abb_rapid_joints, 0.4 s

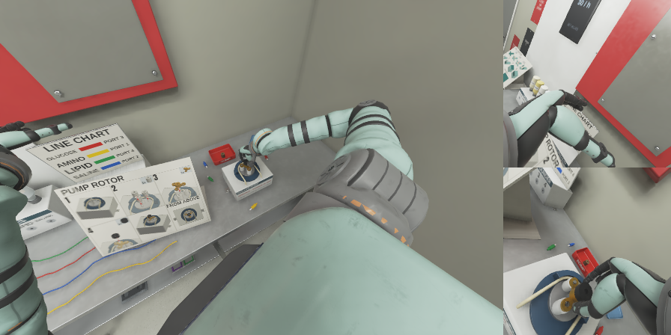R joints 21 79 -51 113 46 -49 74, 400 -377 153, -2 -1 -100, 100 -1 -2, 21, tips 8 17 104, 14 63 106, 6 37 54. L joints 43 14 -21 125 32 -103 147, 507 45 522, 62 -75 -22, -76 -65 8, 81, tips 13 10 103, 18 -89 104, 3 -89 105. Torso joints 449. Base. Head -45 52. Camera 45 -55 725, 44 -44 -79, -71 -71 0
T_ROB_R: MoveAbsJ [20.7,79.5,-51.3,112.5,46.2,-49.1,73.8], vmax, fine, tool0;
T_ROB_R: g_MoveTo 20.8;
T_ROB_R: Set_thumb [8.4,16.6,104.2];
T_ROB_R: Set_index [13.8,62.6,105.6];
T_ROB_R: Set_middle [5.8,37.5,54.1];
T_ROB_L: MoveAbsJ [42.9,13.8,-20.5,125.2,31.9,-103.3,146.9], vmax, fine, tool0;
T_ROB_L: g_MoveTo 80.6;
T_ROB_L: Set_thumb [12.7,10.3,103.3];
T_ROB_L: Set_index [17.8,-89.0,104.3];
T_ROB_L: Set_middle [3.4,-89.5,105.3];
Set_torso [449.0];
Set_base [0.0,0.0,0.0];
Set_head [-44.9,51.7];

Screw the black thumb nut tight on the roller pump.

T_ROB_R: MoveAbsJ [39.2,85.6,-75.3,104.3,78.8,-19.1,11.7], vmax, fine, tool0;
T_ROB_R: g_MoveTo 22.2;
T_ROB_R: Set_thumb [12.0,15.2,104.2];
T_ROB_R: Set_index [12.8,63.5,105.6];
T_ROB_R: Set_middle [4.7,37.2,60.9];
T_ROB_L: MoveAbsJ [42.8,13.9,-20.5,125.3,31.9,-103.3,146.9], vmax, fine, tool0;
Set_base [0.0,-0.1,0.0];
Set_head [-44.8,51.6];
